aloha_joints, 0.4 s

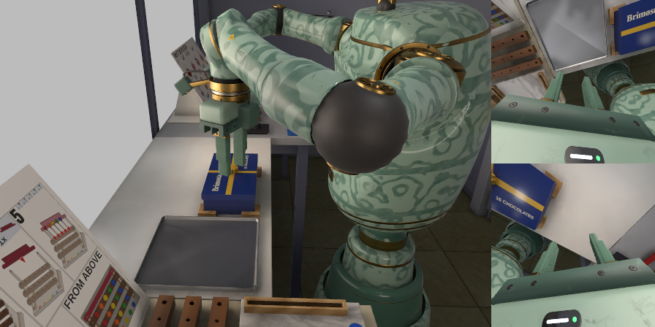R joints 109 54 -101 125 126 -102 59, 396 -213 1008, 1 1 -100, 69 -72 0, 60. L joints 106 63 -84 127 143 -121 76, 380 258 1071, 1 -1 -100, -51 -86 0, 36. Torso joints 323. Base. Camera 332 873 1367, 4 -90 -43, -100 -3 -1
[1.856, 1.095, -1.467, 2.216, 2.494, -2.111, 1.328, 0.33, 1.908, 0.937, -1.759, 2.190, 2.200, -1.775, 1.023, 0.54, 0.323, 0.000, 0.000, 0.000]

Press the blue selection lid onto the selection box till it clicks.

[1.857, 1.094, -1.467, 2.216, 2.494, -2.112, 1.330, 0.33, 1.911, 0.942, -1.762, 2.186, 2.205, -1.783, 1.018, 0.54, 0.323, 0.000, 0.000, 0.000]
